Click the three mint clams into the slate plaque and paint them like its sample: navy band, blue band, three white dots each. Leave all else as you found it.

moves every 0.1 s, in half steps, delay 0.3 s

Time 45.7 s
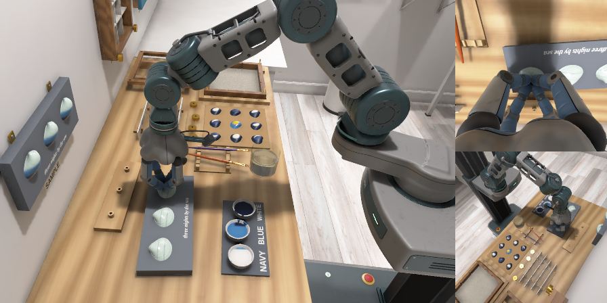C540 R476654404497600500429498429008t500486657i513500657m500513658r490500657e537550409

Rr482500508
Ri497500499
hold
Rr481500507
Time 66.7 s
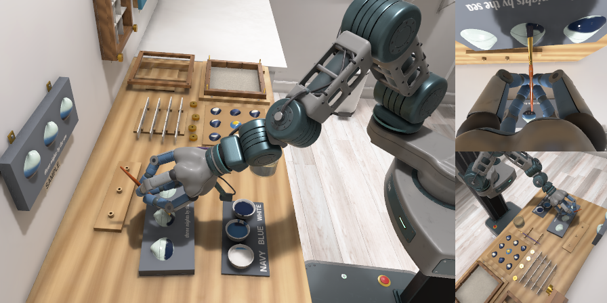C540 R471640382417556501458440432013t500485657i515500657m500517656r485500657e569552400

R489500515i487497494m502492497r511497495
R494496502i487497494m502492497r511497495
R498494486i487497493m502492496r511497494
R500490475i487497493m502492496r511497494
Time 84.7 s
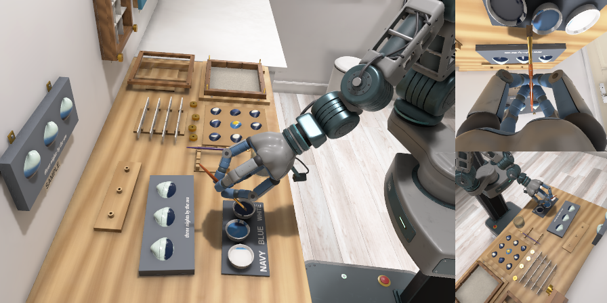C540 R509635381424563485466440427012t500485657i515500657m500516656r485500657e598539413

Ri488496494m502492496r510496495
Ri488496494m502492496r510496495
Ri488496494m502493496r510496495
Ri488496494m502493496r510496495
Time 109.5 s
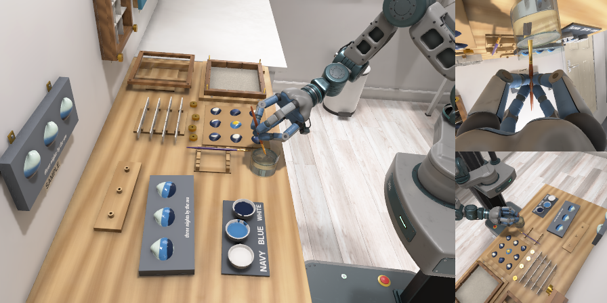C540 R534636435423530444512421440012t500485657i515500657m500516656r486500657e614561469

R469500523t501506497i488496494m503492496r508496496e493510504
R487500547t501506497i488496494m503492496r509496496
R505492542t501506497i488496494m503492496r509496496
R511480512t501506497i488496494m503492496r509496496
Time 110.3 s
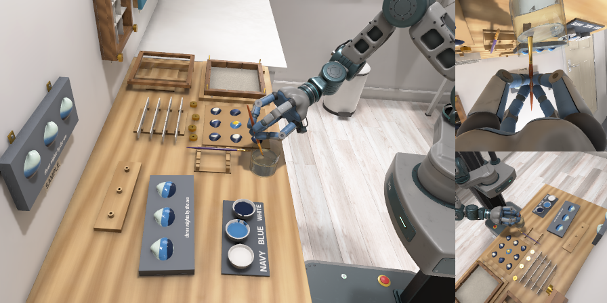C540 R530635435423530444512420441012t500485657i515500657m500516656r486500657e613560468

R499470498t501506497i488496494m503492496r508496496
Rt501506497i488496494m503492496r509496496
Rt501506497i488496494m503492496r509496496
Rt501506497i488496494m503492496r509496496
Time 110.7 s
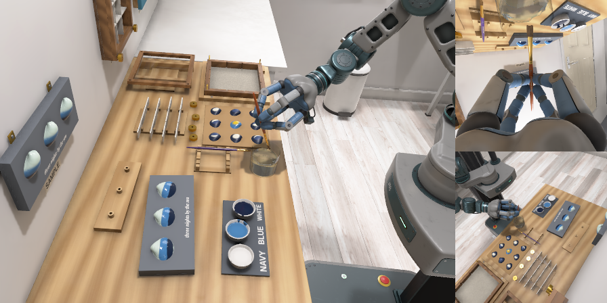C540 R533624432422530445511421440012t500485657i515500657m500516656r486500657e618551463

Rt501506498i488496494m503492496r509496496
R485498500t501506497i488496494m503492496r509496495
R463498501t501506497i488496494m503492496r509496495
R447500501t501506497i488496494m503492496r509496496
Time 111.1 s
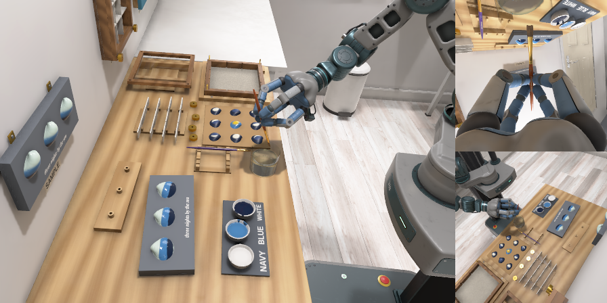C540 R532622432423530444512421440012t500485657i515500657m500516656r486500657e619550462

R445502502t501506497i488496494m503492496r509496496
R453502502501502496500t501506497i488496494m503492496r509496496
R464506503503506489500t501506497i488496494m503492496r509496495
R468510502507510480500t501506497i488496494m503492496r509496495
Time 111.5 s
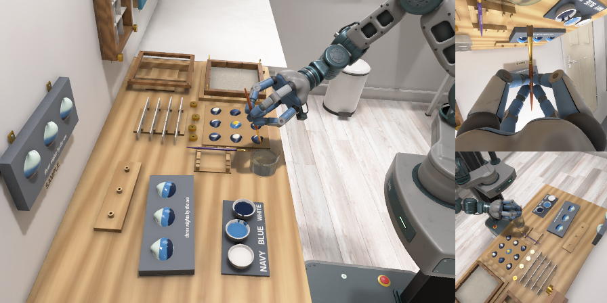C540 R526622432423530444512420441012t500485657i515500657m500516656r486500657e614551462

R465514499509514471500t501506497i488496494m503492496r509496495
R461516500510516468500t501506497i488496494m503492496r509496496
R463518499510516468500t501506497i488496494m503492496r509496496
R467518500510516468500t501506497i488496494m503492496r509496496
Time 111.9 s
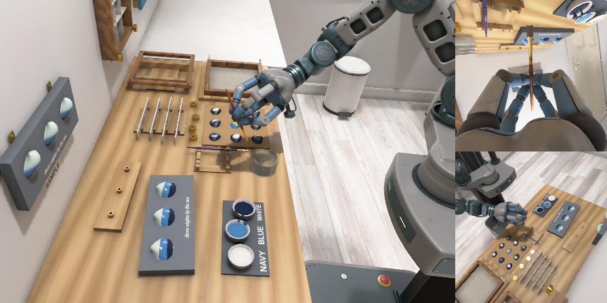C540 R517623433424538448503421439012t500485657i515500657m500516656r486500657e609549460

R471520501512516466500t501506497i488496494m503492496r509496495
R473520501512516466500t501506497i488496494m503492496r509496495
R477522500510516468500t501506497i488496494m503492496r509496495
R481522499510516468500t501506497i488496494m503492496r509496496
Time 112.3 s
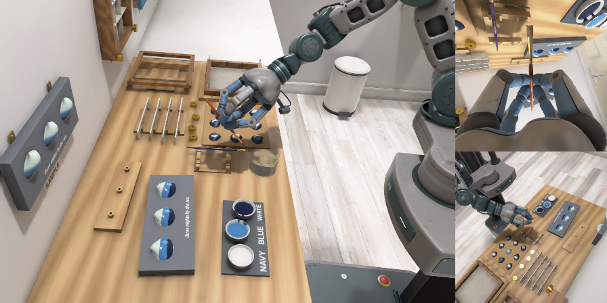C540 R509628433430559459478428434012t500485657i515500657m500516656r486500657e605543452

R483524498510514468500t501506497i488496494m503492496r509496496
R487524497510514466500t501506497i488496494m503492496r509496496
R491526498512516466500t501506498i488496494m503492496r509496496
R493526498512516468500t501506497i488496494m503492496r509496495e459514476
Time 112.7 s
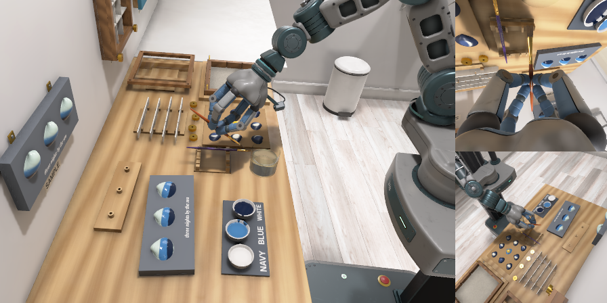C540 R505633434443577472454441433012t500485657i515500657m500516656r486500657e599541446

R493526498510514468500t501506497i488496494m503492496r509496495
R494528500510514468500t501506497i488496494m503492496r509496495
R494530500510516468500t501506497i488496494m503492496r509496496
R493528498510516468500t501506497i488496494m503492496r509496496
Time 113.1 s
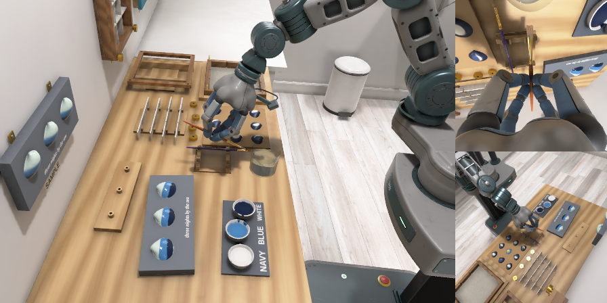C540 R503639434461591484434460436012t500485657i515500657m500516656r486500657e590543441

R494528500510514468500t501506497i488496494m503492496r509496496
R495526497509512471500t501506497i488496494m503492496r509496495
R497520497509510477500t501506497i488496494m503492496r509496495
R498512499506508484500t501506497i488496494m503492496r509496495
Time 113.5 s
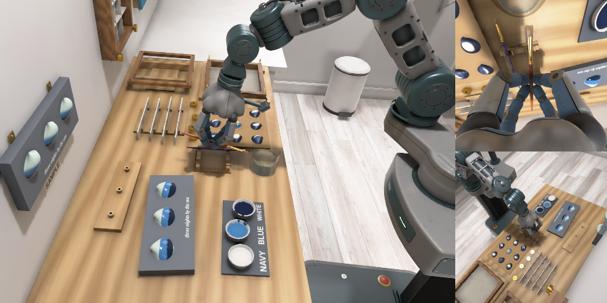C540 R502645434483598493420482442012t500485657i515500657m500516656r486500657e577547437

Rt501506497i488496494m503492496r509496496
Rt501506497i488496494m503492496r509496496
Rt501506497i488496494m503492496r509496496
Rt501506498i488496495m503492496r509496496
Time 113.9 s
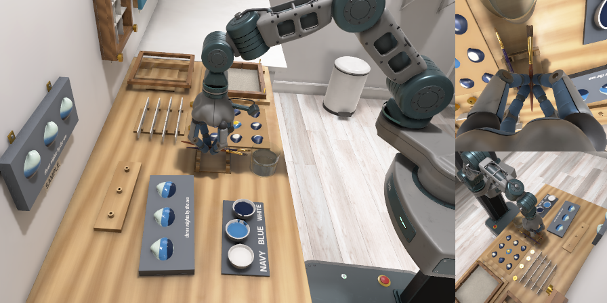C540 R502650434500600500414500448012t500485657i515500657m500516656r486500657e567553433

Rt501506497i488496494m503492496r509496495
Rt501506497i488496494m503492496r509496495
Rt501506497i488496494m503492496r509496496
Rt501506497i488496494m503492496r509496496
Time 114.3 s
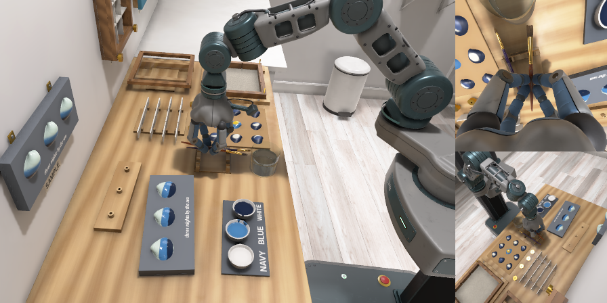C540 R502650434501600500414501449012t500485657i515500657m500516656r486500657e566553432

R502508501i488496494m503492496r509496496
R506522500i488496494m503492496r509496496
R510532497501500502500i488496494m503492496r509496496
R510534497i488496494m503492496r509496496
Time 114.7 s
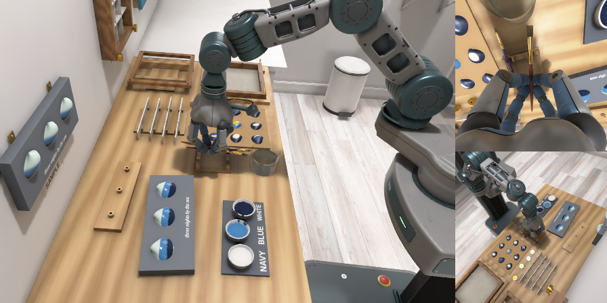C540 R502650434501600500414500449012t500485657i515500658m500516656r486500657e566553432

R508528498t501506497i488496494m503492496r509496495
R506522498t501506497i488496494m503492496r509496495
R504512499t500503499i494498497m502496498r504498498
Rt500500501i499500500m500500501r500500501
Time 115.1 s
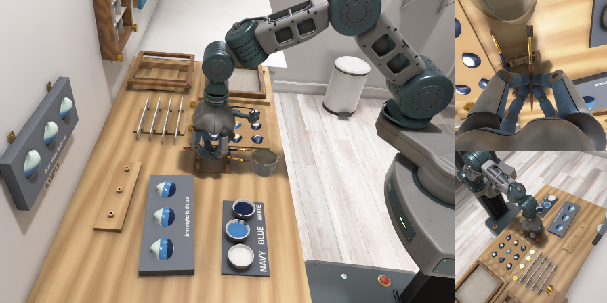C540 R503656433500600500414500449012t500485657i515500658m500516656r486500657e566554432

Rt500498500i502500500m500502500r498500500
R500500500t500496500i504500500m500504500r496500500
Rt500492499i508500499m500508499r491500499
Rt500492500i509500499m500509500r490500499
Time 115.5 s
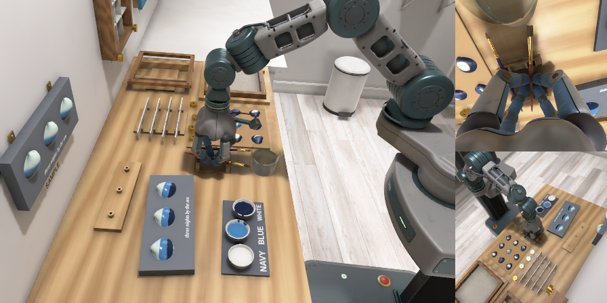C540 R504659433500600500414500449014t500484657i516500658m500517657r485500658e565555432

Rt500495500i505500500m500504501r494500500
Rm500500501r498500500
hold
Ri499500500
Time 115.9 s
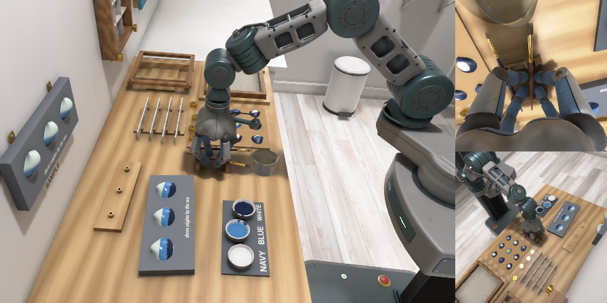C540 R504659433500600500414500449028t500477657i523500657m500524657r477500657e565555432

hold
hold
R501482502
R501462502500498500500i499500500m500499500
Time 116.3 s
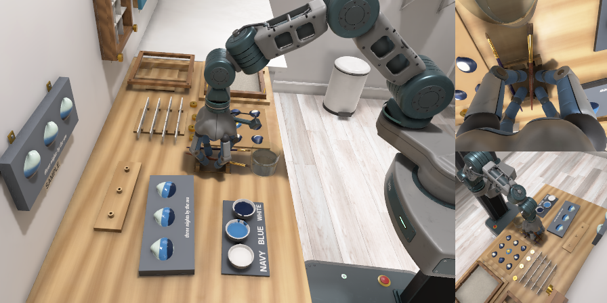C540 R504659433500600500414500449030t500475657i525500658m500524658r475500657e565555432

R501448510500492500500t500503499i494500498m500494498r505500498
R501448520500484500500t500499500i499500500m500499500r499500500
R503466534500476500500t500502499i496500498m500496498r504500498
R504486540500472500500t500505498i492500497m500493497r507500497
